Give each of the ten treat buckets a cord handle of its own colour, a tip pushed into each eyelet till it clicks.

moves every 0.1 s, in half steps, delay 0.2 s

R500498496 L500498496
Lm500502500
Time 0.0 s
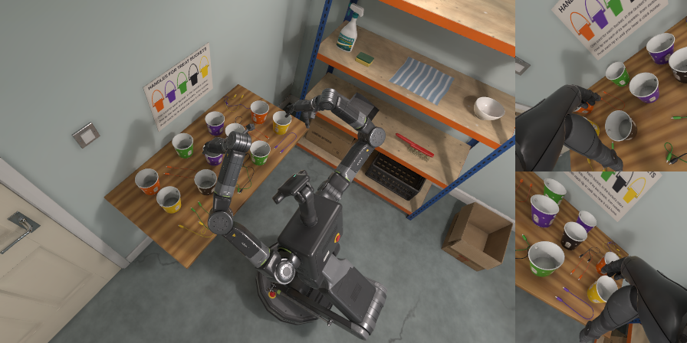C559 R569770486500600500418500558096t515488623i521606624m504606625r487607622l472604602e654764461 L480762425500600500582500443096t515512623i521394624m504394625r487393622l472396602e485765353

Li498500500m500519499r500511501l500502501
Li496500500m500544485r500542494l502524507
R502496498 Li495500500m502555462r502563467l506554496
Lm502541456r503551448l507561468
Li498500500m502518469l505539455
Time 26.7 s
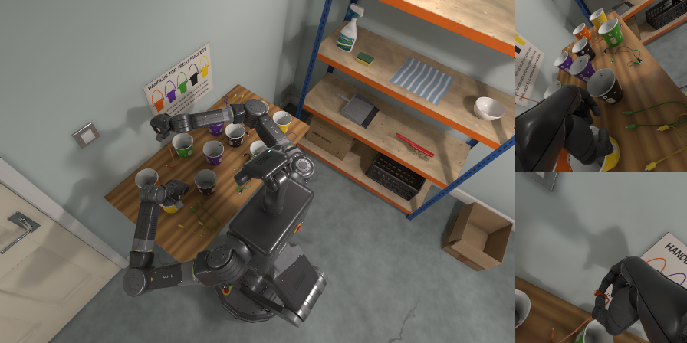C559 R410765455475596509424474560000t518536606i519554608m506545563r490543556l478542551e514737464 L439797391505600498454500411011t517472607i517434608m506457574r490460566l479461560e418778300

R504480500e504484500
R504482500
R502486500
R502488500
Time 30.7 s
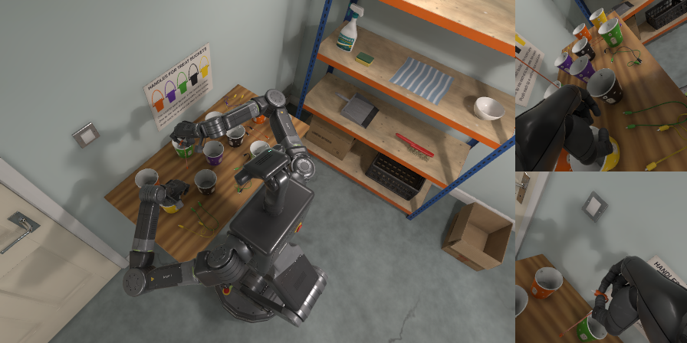C559 R438753433471595509409469529000t518536606i519554608m506545563r490543556l478542551e534730473 L439797391505600498454500411011t517472607i517434608m506457574r490460566l479461560e419778300

hold
hold
hold
hold
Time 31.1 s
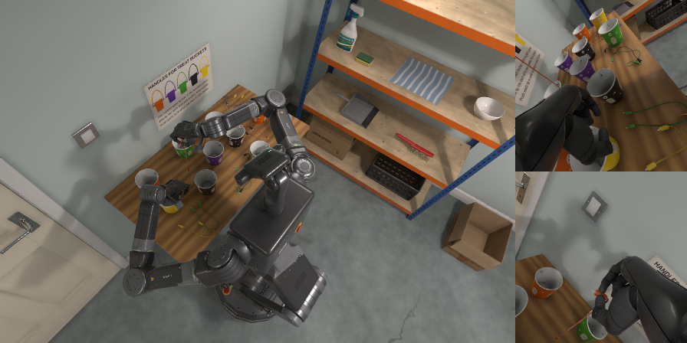C559 R438753433471595509409469529000t518536606i519554608m506545563r490543556l478542551e534730473 L439797391505600498454500411011t517472607i517434608m506457574r490460566l479461560e419778300

hold
Rt501513494
hold
hold
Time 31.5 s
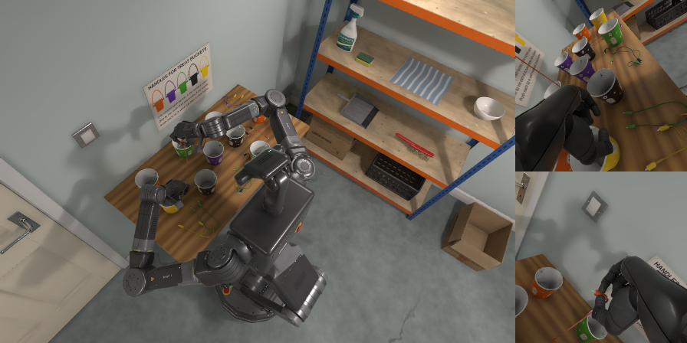C559 R438753433471595509409469529000t518536606i519554608m506545563r490543556l478542551e534730473 L439797391505600498454500411011t517472607i517434608m506457574r490460566l479461560e419778300

hold
hold
hold
hold
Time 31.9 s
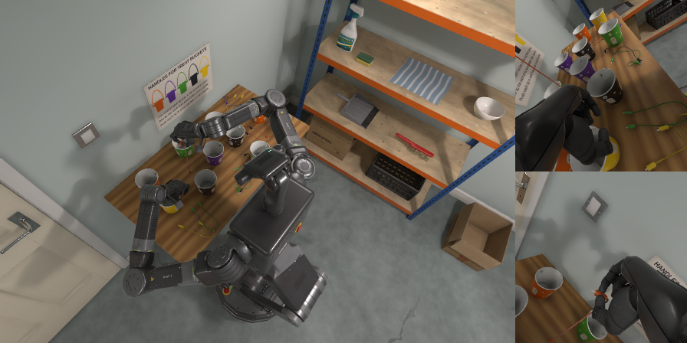C559 R438753433471595509409469529000t518536606i519554608m506545563r490543556l478542551e534730473 L439797391505600498454500411011t517472607i517434608m506457574r490460566l479461560e419778300

hold
hold
hold
hold
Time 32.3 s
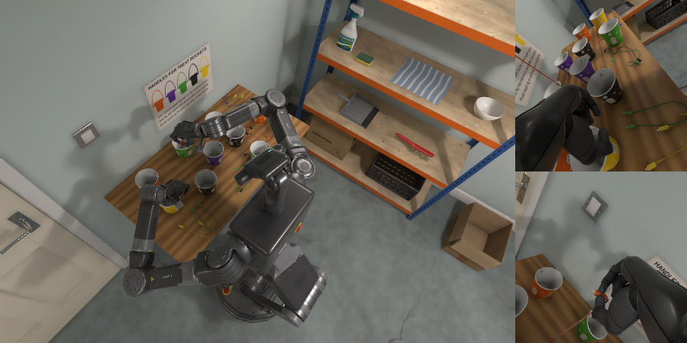C559 R438753433471595509409469529000t518536606i519554608m506545563r490543556l478542551e534730473 L439797391505600498454500411011t517472607i517434608m506457574r490460566l479461560e419778300

hold
hold
hold
hold
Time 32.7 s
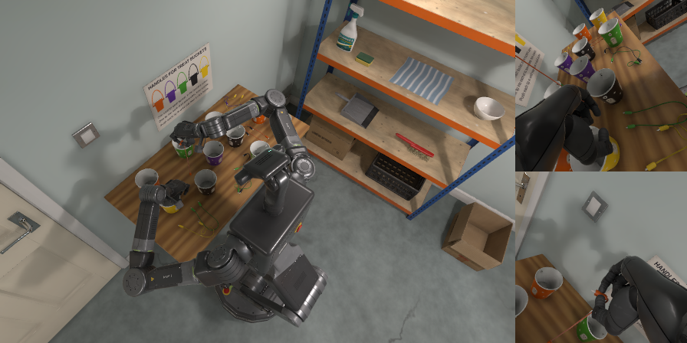C559 R438753433471595509409469529000t518536606i519554608m506545563r490543556l478542551e534730473 L439797391505600498454500411011t517472607i517434608m506457574r490460566l479461560e419778300

hold
hold
hold
hold
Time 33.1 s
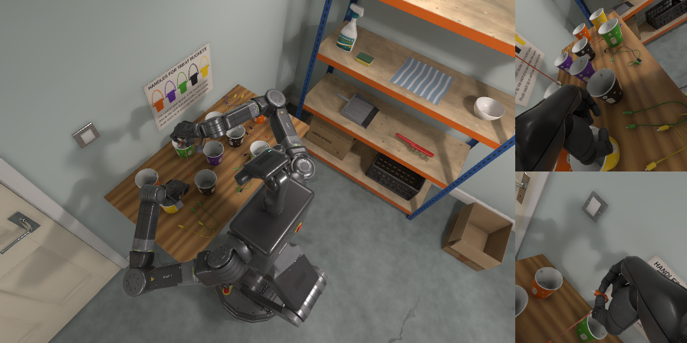C559 R438753433471595509409469529000t518536606i519554608m506545563r490543556l478542551e534730473 L439797391505600498454500411011t517472607i517434608m506457574r490460566l479461560e419778300

hold
hold
hold
hold
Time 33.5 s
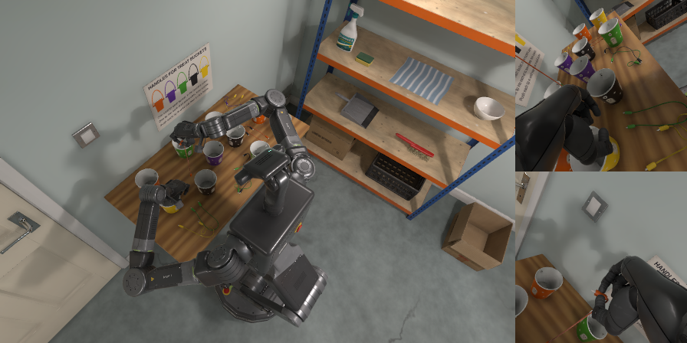C559 R438753433471595509409469529000t518536606i519554608m506545563r490543556l478542551e534730473 L439797391505600498454500411011t517472607i517434608m506457574r490460566l479461560e419778300

Rt500512494i503485488
hold
hold
hold
